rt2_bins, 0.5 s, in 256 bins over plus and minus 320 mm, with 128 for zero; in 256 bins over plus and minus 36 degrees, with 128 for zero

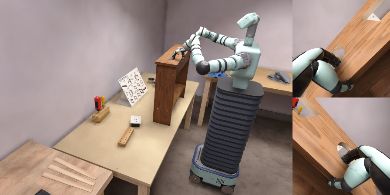R 482 -176 1284, 5 1 -100, 100 0 5, 40, tips 13 14 104, 16 67 105, 4 67 105. L 479 194 1285, 5 0 -100, -100 0 -5, 40, tips 12 -14 104, 15 -66 105, 3 -67 106. Base. Camera 140 1760 1787, 31 -82 -47, -93 -38 4

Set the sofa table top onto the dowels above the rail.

0 128 128 125 128 128 128 174 128 128 128 128 128 128 128 128 128 128 128 125 128 128 128 176 128 128 128 128 128 128 128 128 128 128 128 128
